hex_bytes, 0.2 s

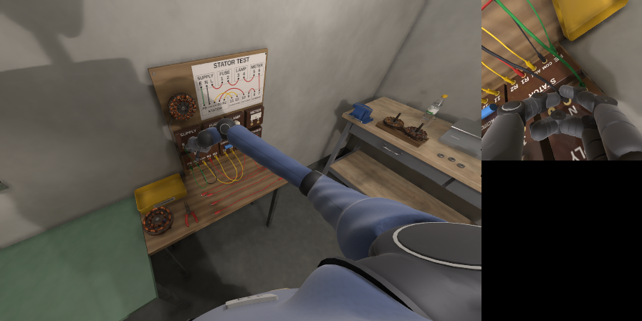R -258 652 731, -43 70 57, -88 -47 -8, 0, tips 0 -14 169, 15 5 173, -15 -25 120. Base. Head -20 45. Camera 930, 0 72 70, 100 0 0

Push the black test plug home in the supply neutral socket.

800800800800800800FFF80081B7E88007A47BF800800800800800800800800
